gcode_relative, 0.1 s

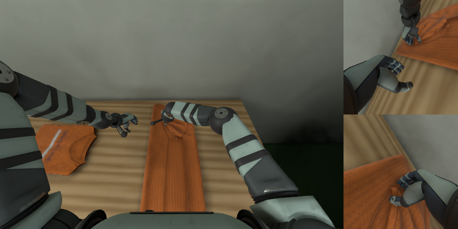R 599 45 21, -1 -1 -100, 99 17 -1, 37, tips 13 14 104, 18 64 105, 3 64 105, -11 64 102. L 491 210 120, -1 -1 -100, -91 42 0, 40, tips 13 -13 104, 18 -66 105, 3 -66 105, -10 -66 102. Base. Head 0 52. Camera 131 2 688, 61 0 -79, 0 -100 0

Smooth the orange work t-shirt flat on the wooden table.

T1 G91 G1 X0.2 Y0.0 Z2.5
T2 G91 G1 X0.0 Y0.0 Z0.0 A0.0 B0.0 C0.0 S40.6
